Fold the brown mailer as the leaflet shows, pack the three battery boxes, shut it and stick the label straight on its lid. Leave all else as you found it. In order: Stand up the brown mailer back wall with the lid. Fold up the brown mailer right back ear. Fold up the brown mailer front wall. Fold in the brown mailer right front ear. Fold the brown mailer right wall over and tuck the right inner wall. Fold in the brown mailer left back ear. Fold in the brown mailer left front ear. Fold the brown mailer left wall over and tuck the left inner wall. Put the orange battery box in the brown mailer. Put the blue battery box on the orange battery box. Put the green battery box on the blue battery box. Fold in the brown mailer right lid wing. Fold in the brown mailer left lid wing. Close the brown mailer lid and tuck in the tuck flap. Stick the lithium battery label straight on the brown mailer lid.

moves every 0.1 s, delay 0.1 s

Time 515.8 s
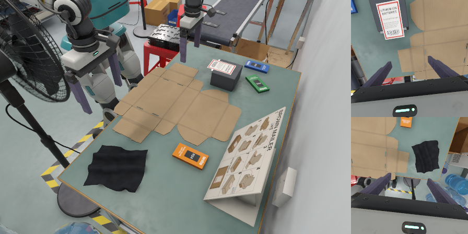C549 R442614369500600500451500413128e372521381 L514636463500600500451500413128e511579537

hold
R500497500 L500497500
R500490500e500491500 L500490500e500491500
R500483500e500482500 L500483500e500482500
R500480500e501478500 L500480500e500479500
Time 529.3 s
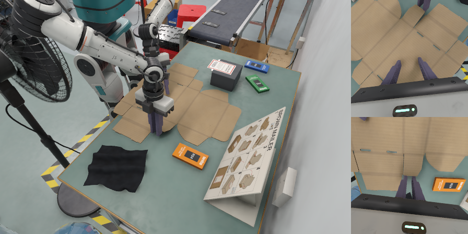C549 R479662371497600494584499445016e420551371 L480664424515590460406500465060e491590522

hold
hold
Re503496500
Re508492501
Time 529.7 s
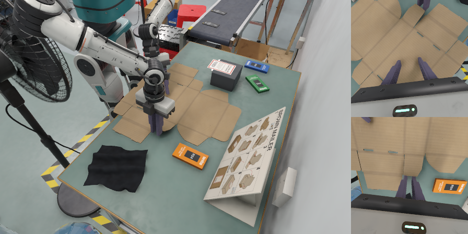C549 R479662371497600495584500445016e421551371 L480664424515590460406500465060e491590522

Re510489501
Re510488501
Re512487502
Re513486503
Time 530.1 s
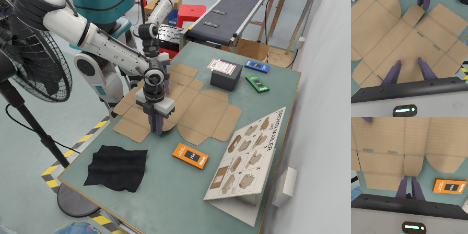C549 R479662371497600495584499445016e425545372 L480664424515590460406500465060e491590522

hold
hold
hold
hold
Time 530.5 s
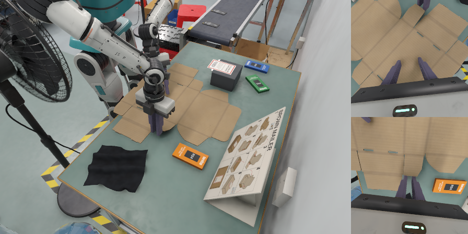C549 R479662371497600495584500445016e427543373 L480664424515590460406500465060e490589522

R504496506504497498500e494502498
R506492508506494497496e485506496
R508488511506495496500e484505496
R509487514506498497491e485505497
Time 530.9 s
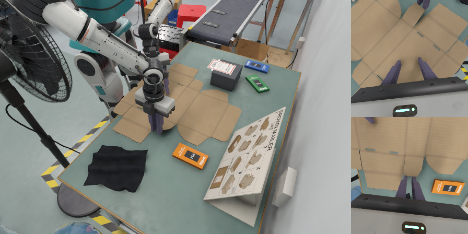C549 R480660372499600499587500450016e422545371 L480664424515590460406500465060e491590522

R510487517505499497500e490503498
R511489519504500497484e495503499
R513492521505500497500e499503500
R513496522506500497500
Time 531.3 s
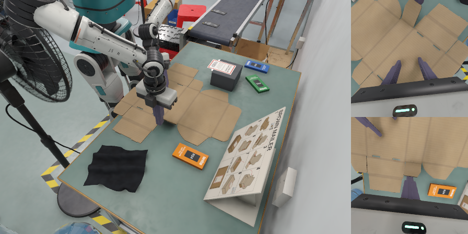C549 R484653379503600505587500451000e419546371 L480664424515590460406500465060e491590522

R515501522507500496500
R517504521508500495500
R516507520507500496500
R514508519505500497500
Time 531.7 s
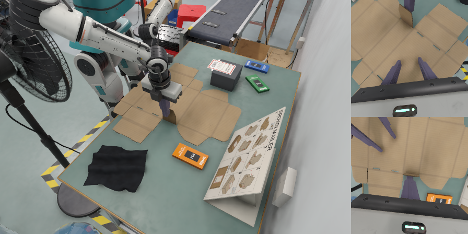C549 R490654389508599515587500451000e422548371 L480664424515590460406500465060e491590522

R510511516504500498500
R509513513
R507514511
R507513507
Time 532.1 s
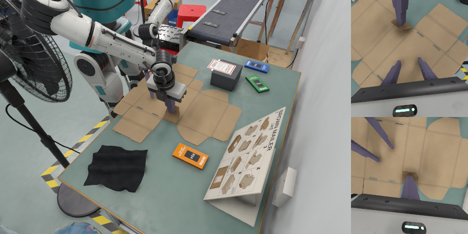C549 R494659395510598519587500451000e426552373 L480664424515590460406500465060e491590522

R511503494
R516493481499500501500e513497504
R518490474499500503500
R516492472498500504500
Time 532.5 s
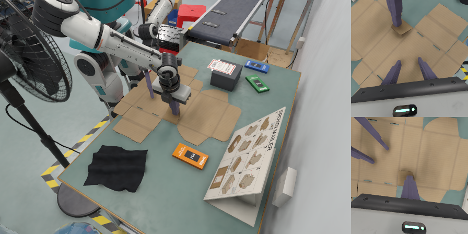C549 R500658392509598519587501451000e432552375 L480664424515590460406500465060e490589522

R505495472498500503500
R494497475
R488499486
R488499499
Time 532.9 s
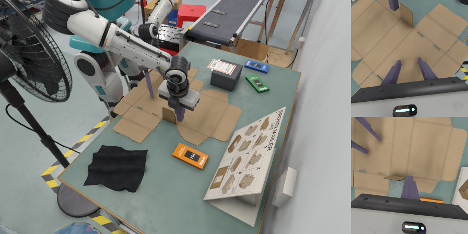C549 R501656381506598517587503451000e431552375 L480664424515590460406500465060e490589522

R490496505
R492492505
R489491506499500500500
R486490507499500499500
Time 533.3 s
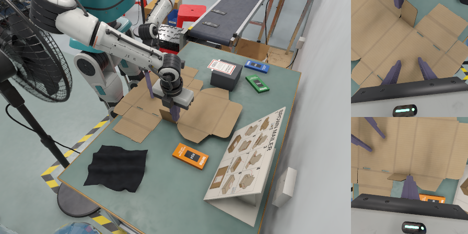C549 R497653383507598516587502451000e426549373 L480664424515590460406500465060e490589522

R484490508499500497500
R482492509498500496500e477491494
R482494509497500495500
R481497510496500493500
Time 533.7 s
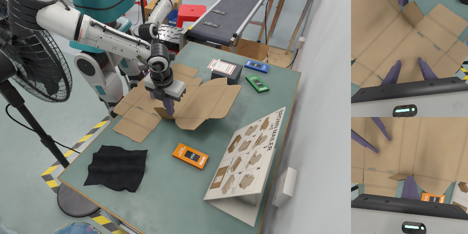C549 R491649385514598512587493451000e415545370 L480664424515590460406500465060e490589522

R481499510496500492500
R480501510496500493500
R481504510496500493500
R481506510495500493500
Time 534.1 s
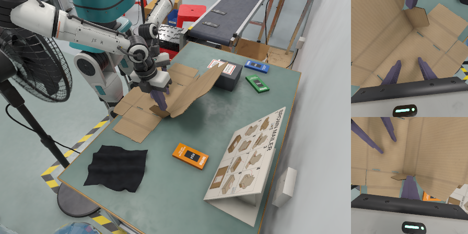C549 R485647389528596504585478452000e402545369 L480664424515590460406500465060e490589522

R483508509496500493500
R485510508497500494500
R486511507497500495500
R488511506497500495500
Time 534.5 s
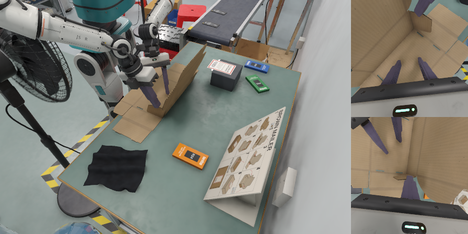C549 R479648393539592498581464454000e393546370 L480664424515590460406500465060e490589522

R492509503
R496507500500500500500
hold
hold
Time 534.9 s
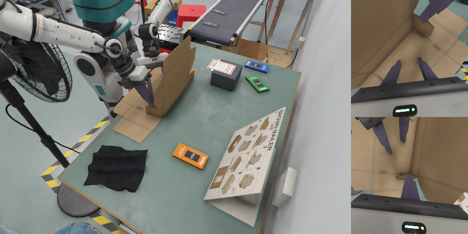C549 R476649394543590496580460455000e391546370 L480664424515590460406500465060e490589522

L503491514501503500497
R500505498 L507478526501506500492
L513479527501511499500e530487527
L515491525502516499487
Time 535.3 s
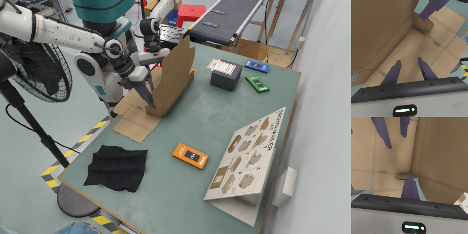C549 R476649394543590496580460455000e391546370 L482658431513590459404501471058e499587530

L516498523503519499500
L516499522502519499494
L516500522502519498500
L515501522502519498494
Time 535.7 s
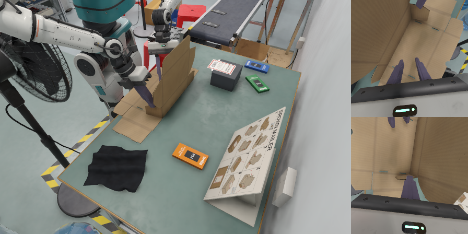C549 R476649394543590496580460455000e391547370 L489657441504592460400504499041e507581541

L515502522502518499500
L516501523502518499495
L518501523502519499500
L521501523501519500500
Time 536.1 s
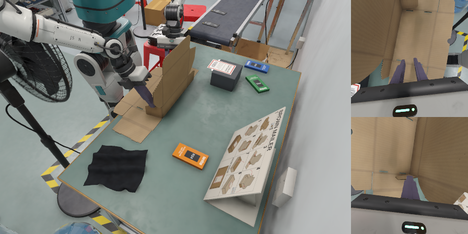C549 R476649394543590496580460455000e391547370 L495657451495593462404506526030e512576549

L528500525500517503500
L535498525497514506505
L540497519494509510500
L539497511492504513506
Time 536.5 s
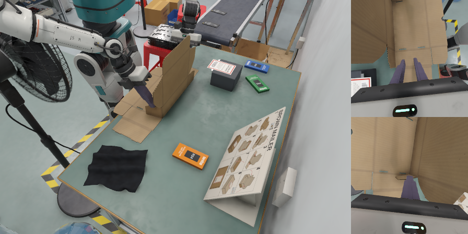C549 R476649394543590496580460455000e391547370 L508657462481591462412502548030e514574560

L528496496488501512500
L516497482485500510500
L502499471485500508496
L493501466485499506491e489518484
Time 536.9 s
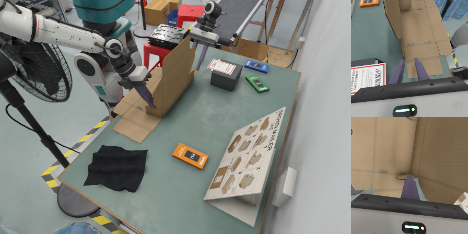C549 R476649394543590496580460455000e391547370 L519655459466578447413496549036e510581558

L486503465487499504500
L484504467490499503495
L482505467491500503500
L483504469491500503500
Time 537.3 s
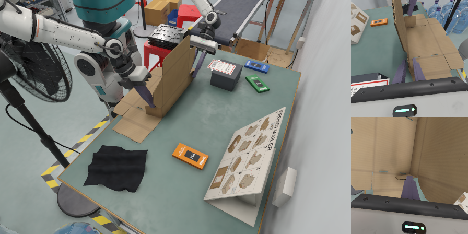C549 R476649394543590496580460455000e391547370 L513656444461565434413499549022e504588549

L489503481494499502500
hold
hold
L500501500500500500478
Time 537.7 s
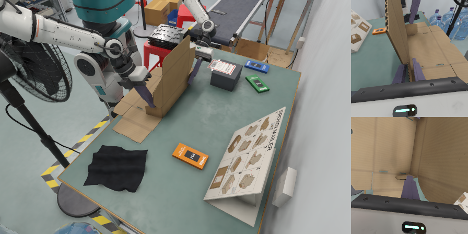C549 R476649394543590496580460455000e391547370 L509657438460559429413500549022e502591547

hold
hold
hold
hold
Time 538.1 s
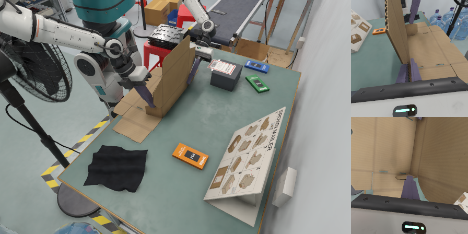C549 R476649394542590496580461455000e391547370 L509657438460559429413500549003e501591546

hold
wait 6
L501501499
hold
hold
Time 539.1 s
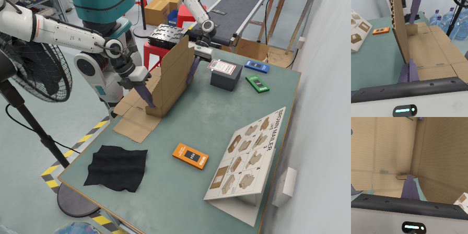C549 R476649394542590496580461455000e391547370 L509657438460559429413500549002e501591546

hold
R499497500
R497490501
R496484502
R495484506500500500510 L502501503
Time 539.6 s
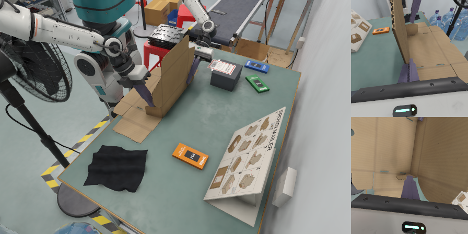C549 R475646395542591496580461455000e388546371 L509657438460558430413499549002e501591546

R497490523500499502509 L508501516
R500497542500499504516 L514501530500499499500
R501500551499500505500e546504494 L517501537500498500500e507498534
R501500552499500506514 L517501538
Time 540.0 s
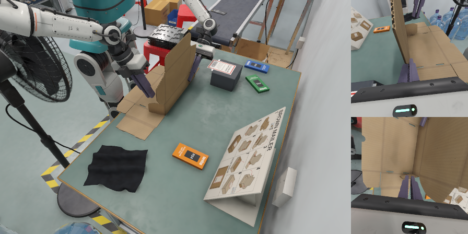C549 R474643407539592496582464455009e397547369 L513657446461558428412500547002e503591556

R501499551500499506500 L517501538501499499500
R499500552501499506508 L516501537500499499500
R500500552500499505500 L517501537500498500500
R501500552500499505508 L517500537
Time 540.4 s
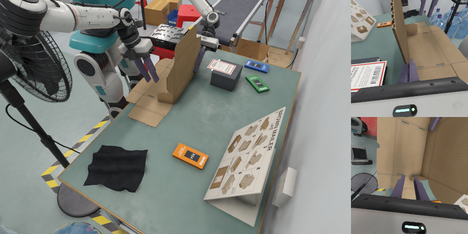C549 R474642430531595496585470456032e423551372 L520657462463558428411500545002e503590569

R500500552500499505500e563513525 L517500538500499500500e500494525
R500500551500499505508 L517500537500499499500e500493523
R501499551500499506500 L517500537500499499500e499494521
R500500552500500506508 L516501534500498500500e498496518
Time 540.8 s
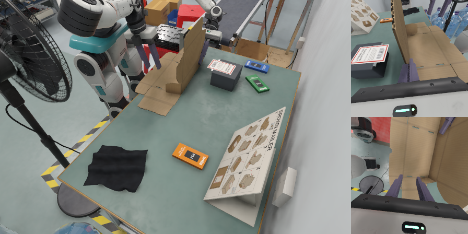C549 R473642452524597496587476457048e449557386 L527657479465559427410500543002e503588579

R500500552500500505500 L510504521
R500500552501499505508 L503506507
R501499551501499505500
R502501550500499505511
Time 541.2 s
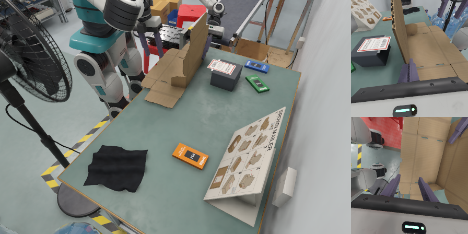C549 R473642475516599496589484458064e466564406 L531657486466558426409499541002e502587581

R506509543500499505500
R509518533501499505508
R513524516502499504500
R516528502502500503507
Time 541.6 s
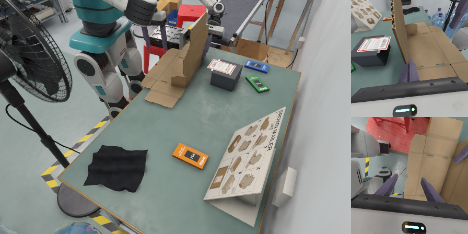C549 R476647492508600495591491459083e471570420 L531657486466558426409499541002e502587581

R516530494502500502500e495508496
R515528493502500502500
R509518495
hold
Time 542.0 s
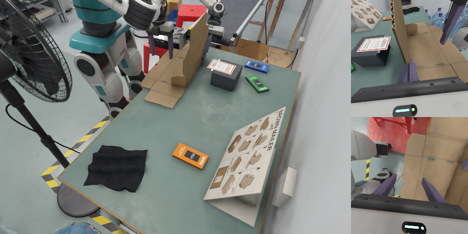C549 R482659490504600498591495458090e469573419 L531657486466558426409499541002e502588581

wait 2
R501500500
hold
R501500501
hold
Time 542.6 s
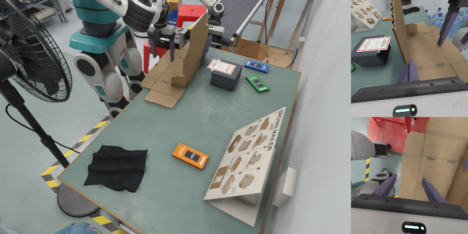C549 R482660489505600498591495459090e469573419 L531657486466558426409499541002e502588581

hold
hold
R502507499
R503514498500499500500
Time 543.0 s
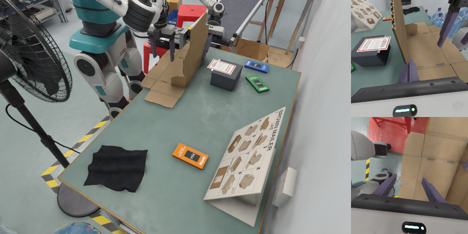C549 R483661490505600498591495459090e469573419 L531657486466558426409499541002e502588581

R504517497500499499500
R504515497
R508509496
R510503495
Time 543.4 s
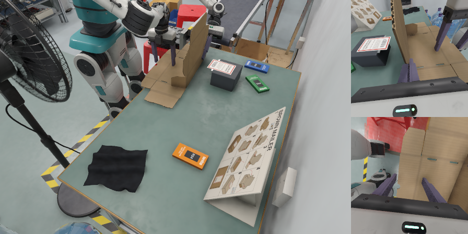C549 R484666489506600498591494459089e468576420 L531657486466558426409500541003e502587581

R510501495
R506500497
R505499497499500499500 L499507502
R505497498
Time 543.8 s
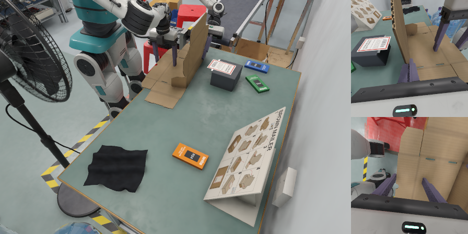C549 R485666488505600498591494460091e468575419 L531657486467558426409500541002e502587581

R505495498499500498500
R505493499499500497500
R505492499499501497500
R505493499499501497500
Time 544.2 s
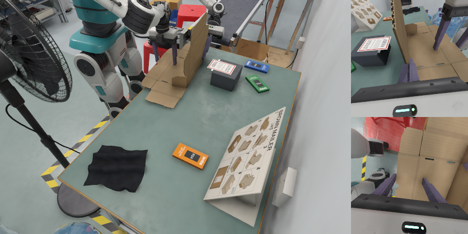C549 R485664488507600496591492460091e468574419 L531657486467558425409500541003e502588581

R505495499
hold
hold
hold
R507492498499501497500
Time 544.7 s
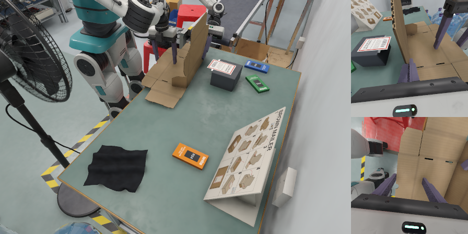C549 R485663488508600496591491460091e469574419 L531657486467558425409500541003e502588581

R508486497498501495500
R510484496498500494500
R511484496498500494500
R513484495e505487500
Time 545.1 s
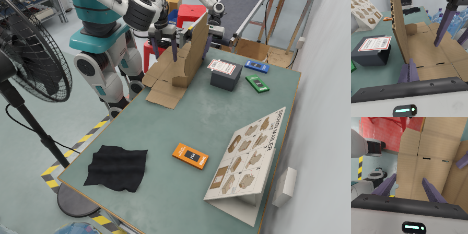C549 R487658487513599494591486461092e470571419 L532657486467557425408499540003e502588581

R515485495
R518487494500501500500
R520489492501501501483
R522493491501501501500
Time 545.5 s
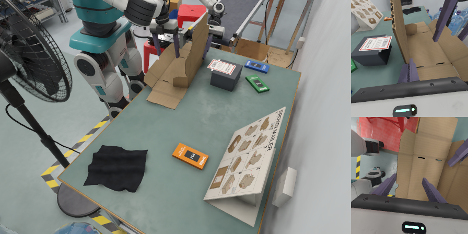C549 R491652486512599494591487461091e471566417 L532657486468558425408501540003e502587582

R521498491501501502464
R521503491
R521508490500501499481
R519510490500501500500
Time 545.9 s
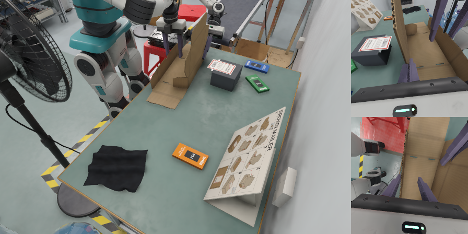C549 R498652483509600496591491461051e470566416 L532657486468558425408501540003e502587582

R517510491
R515511492500501500500
R512510494
R507507496
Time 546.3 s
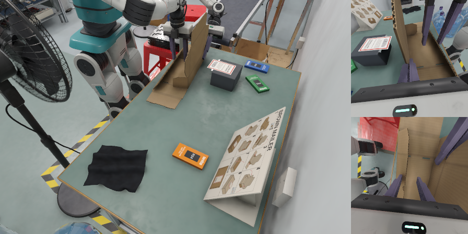C549 R504656480507600497591492460051e470567416 L532657486468558425408501540003e502587582

R502501498499500499497
R491490502499500500500
R480479504500500501500
R471478500501502501490 L496507501501502500500
